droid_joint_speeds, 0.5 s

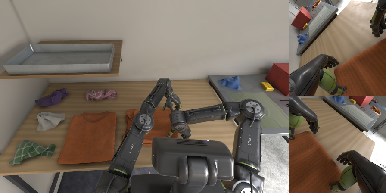R joints 116 28 -103 122 93 -98 168, 393 -103 57, 13 28 -95, 29 -93 -24, 74, tips 14 2 125, 21 92 125, 4 92 125, -13 92 122, -27 92 108. L joints 99 -20 -106 12 130 -77 -61, 592 -111 54, 9 20 -97, -2 98 20, 74, tips 15 -2 124, 21 -91 125, 4 -92 125, -12 -92 121, -27 -94 108. Torso joints 237. Base. Camera -118 117 777, 76 -6 -65, -7 -100 1

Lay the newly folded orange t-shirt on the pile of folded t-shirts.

[-0.09, -0.03, -0.08, 0.02, -0.13, 0.06, 0.06, 0.22, 0.000, 0.000, 0.000, 0.000, 0.000, 0.000, 0.000, 0.000, 0.000, 0.000, 0.000, 0.000, 0.000, 0.000, 0.000, -0.07, 0.03, -0.01, 0.08, -0.03, 0.10, 0.00, 0.22, 0.000, 0.000, 0.000, 0.000, 0.000, 0.000, 0.000, 0.000, 0.000, 0.000, 0.000, 0.000, 0.000, 0.000, 0.000, -0.001, 0.000, 0.000, 0.000]
